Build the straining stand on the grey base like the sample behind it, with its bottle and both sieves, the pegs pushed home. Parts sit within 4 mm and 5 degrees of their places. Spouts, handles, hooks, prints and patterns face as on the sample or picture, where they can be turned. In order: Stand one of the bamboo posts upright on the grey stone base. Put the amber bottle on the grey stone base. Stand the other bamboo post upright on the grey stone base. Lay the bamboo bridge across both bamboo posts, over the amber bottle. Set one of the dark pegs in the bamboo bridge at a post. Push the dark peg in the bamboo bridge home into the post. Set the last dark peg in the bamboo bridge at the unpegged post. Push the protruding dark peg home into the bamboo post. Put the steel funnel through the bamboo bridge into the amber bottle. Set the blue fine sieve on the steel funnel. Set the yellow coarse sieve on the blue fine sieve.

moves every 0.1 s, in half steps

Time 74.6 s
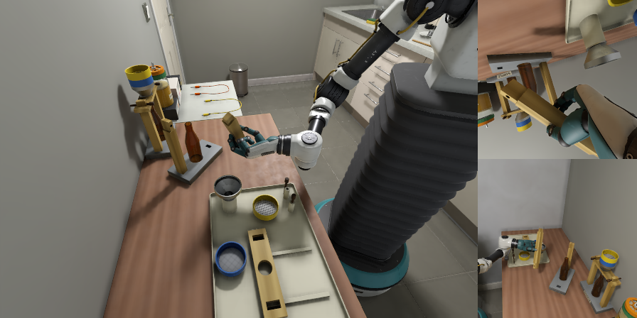C543 R494607390428467561433554450026t516526624i523566626m506566625r490543556l478542551e582598437

R482496542540490505500
R483498539540490505500
R483496539540490505500t502541481
R482498537540490505500
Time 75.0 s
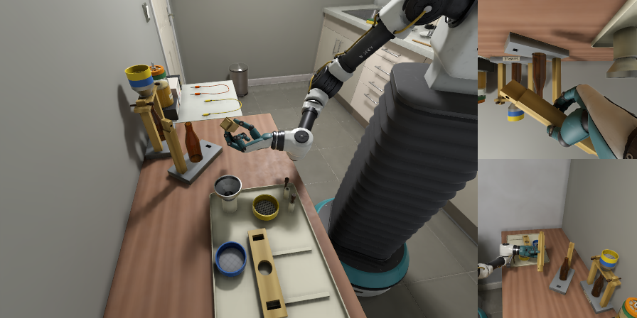C543 R490606398426449544434564461026t515526624i523566626m506566625r490543556l478542551e579593448

R484496536540492505500
R483498534542492505500
R483496534542492505500
R483498534539492504500
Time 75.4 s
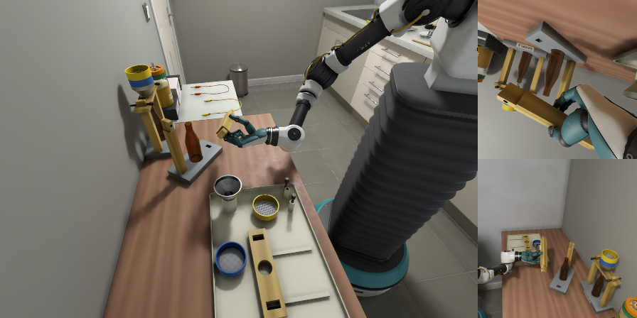C543 R487606404426437523433571477026t513526624i523566626m506567625r490543556l478542551e576587456

R485498534539492504500
R484498532540492505500
R483498530543494506500t506540482m500479491
R483498530540494505500
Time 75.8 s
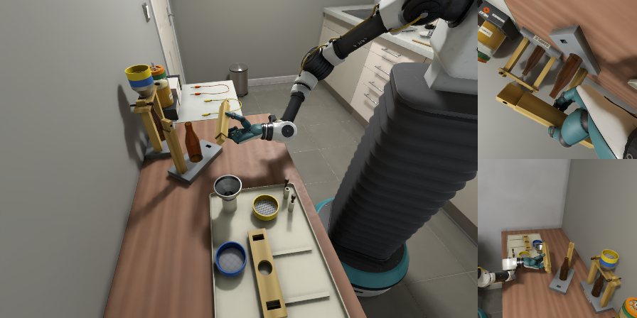C543 R483606410427431500431572494026t513526624i523566625m507567625r490543556l478542551e572580462

R483498530540494505500
R482496528540492505500
R482498528541494507500
R481496526541494507500t508541482
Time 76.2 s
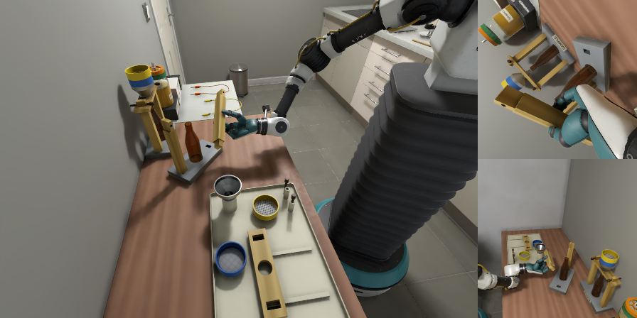C543 R479606416431431477428569511026t512526624i524565625m509567625r490543556l478542551e569574466

R484498523538496506500
R487496519533496504500
R490496516524496504500
R494496510517496503500t509541481
